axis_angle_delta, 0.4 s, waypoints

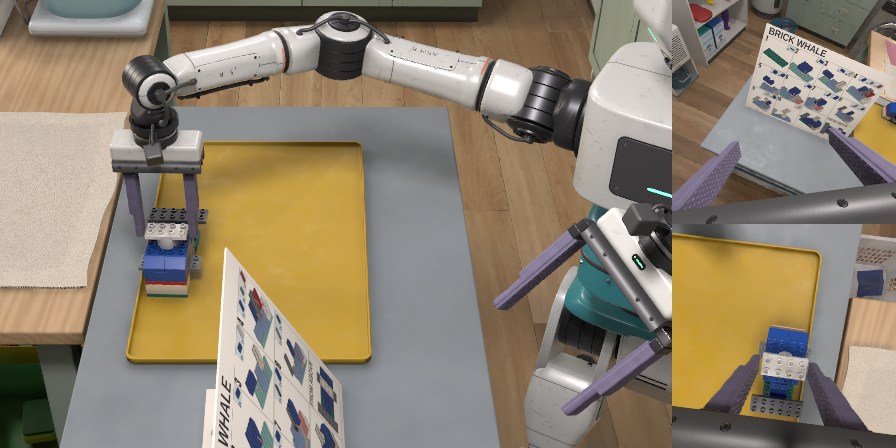R 358 -707 106, 0 0 -100, 47 -88 -1, 70. L 541 -53 323, 38 -53 -76, -51 -81 30, 128. Base. Camera 1401 172 1185, -68 -38 -62, -49 87 1

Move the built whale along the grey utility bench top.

right position: -0.2 -0.1 1.5
left position: 0.0 0.0 0.0
base: 0.0 0.0 0.0
